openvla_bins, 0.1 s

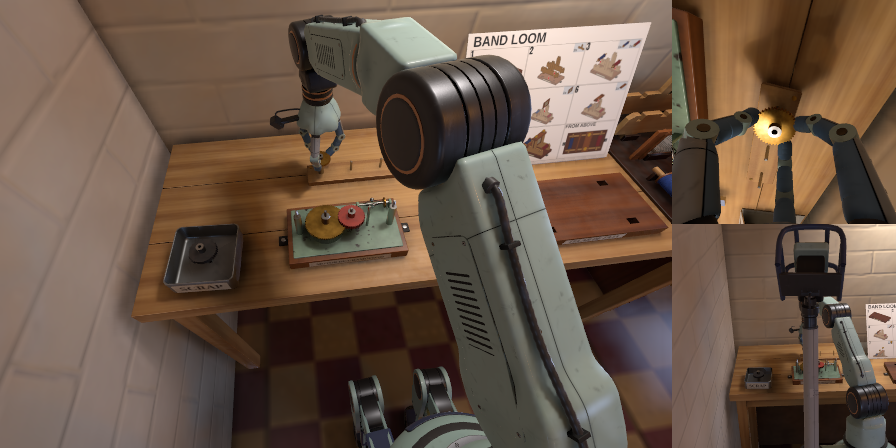R -37 -167 724, 0 55 83, 15 -82 55, 36, tips 0 -39 147, 16 11 146, -17 11 146. Base. Camera 575, 0 -56 -83

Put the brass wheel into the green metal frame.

128 128 127 128 128 128 39 128 128 128 128 128 128 128 128 128 128 128 128
